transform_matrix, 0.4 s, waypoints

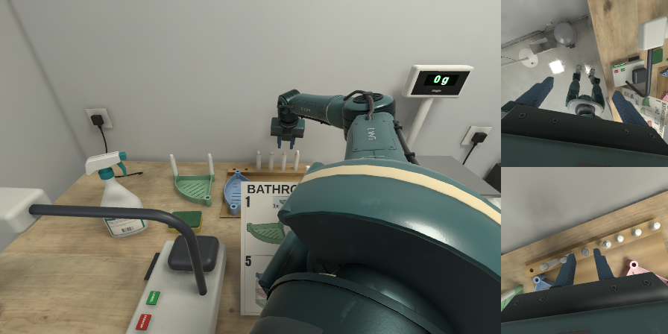R 362 -794 146, 15 -36 -92, -92 -39 0, 34. L 403 106 516, 0 0 -100, 0 -100 0, 110. Base. Head -58 34. Camera 76 -75 568, 43 -70 -57, -85 -52 0
right matrix: 0.354 -0.923 0.152 0.362 -0.850 -0.385 -0.360 -0.794 0.391 -0.002 -0.920 0.146; gripper: 0.034
left matrix: 1.000 0.001 0.000 0.403 0.001 -1.000 0.000 0.106 0.000 0.000 -1.000 0.516; gripper: 0.110
base: 0.000 0.000 0.000
head: -1.020 0.601

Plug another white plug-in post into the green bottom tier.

right matrix: 0.354 -0.923 0.152 0.367 -0.849 -0.385 -0.361 -0.803 0.391 -0.001 -0.920 0.079
left matrix: 1.000 0.000 0.000 0.403 0.000 -1.000 0.000 0.106 0.000 0.000 -1.000 0.516
head: -1.018 0.601
